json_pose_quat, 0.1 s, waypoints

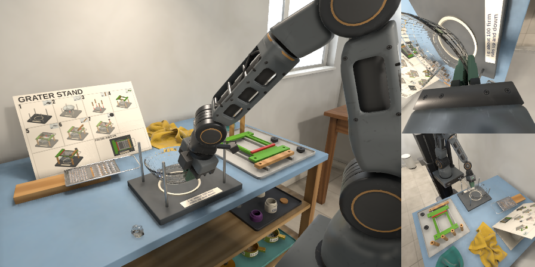R 468 63 944, 47 -9 -88, -86 16 -48, 5. Base. Camera 7 486 1305, 66 -66 -36, -71 -70 -2
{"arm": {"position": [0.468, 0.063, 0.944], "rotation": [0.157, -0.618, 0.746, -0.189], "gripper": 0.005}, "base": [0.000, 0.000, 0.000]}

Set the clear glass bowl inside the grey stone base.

{"arm": {"position": [0.463, 0.059, 0.931], "rotation": [0.157, -0.619, 0.747, -0.188], "gripper": 0.000}}
